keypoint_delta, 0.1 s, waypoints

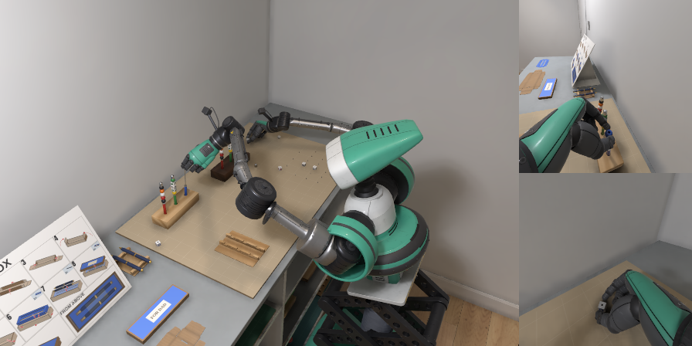R -40 1070 1750, -64 77 -9, -15 0 99, 11, tips 15 29 124, 15 65 126, 7 43 74, -9 40 66, -21 39 60. L -252 905 1303, -55 77 34, 51 -1 86, 4, tips 15 -32 124, 16 -58 125, 6 -44 69, -10 -41 61, -22 -41 55. Base. Camera 1092, 0 58 81, 100 -1 0

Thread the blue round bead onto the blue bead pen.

R500500500501500497500500505t499500500i500499500m500500500r500500500l500500500 L490540501498500494502500502t500496499i500504499m500500501r500500500l500500500 B500500500
